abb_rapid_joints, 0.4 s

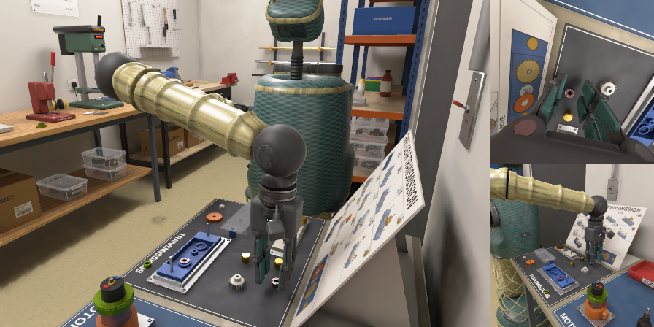R joints 113 14 72 95 111 77 77, 704 131 42, 1 0 -100, -3 -100 0, 31. Torso joints 486. Camera 1209 270 429, -88 -35 -32, -37 93 1
MoveAbsJ [113.3,14.2,72.4,95.0,111.4,77.2,76.7], vmax, fine, tool0;
g_MoveTo 31.0;
Set_torso [485.8];

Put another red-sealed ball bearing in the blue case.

MoveAbsJ [112.4,14.0,71.6,95.3,110.4,75.9,77.1], vmax, fine, tool0;
g_MoveTo 27.0;
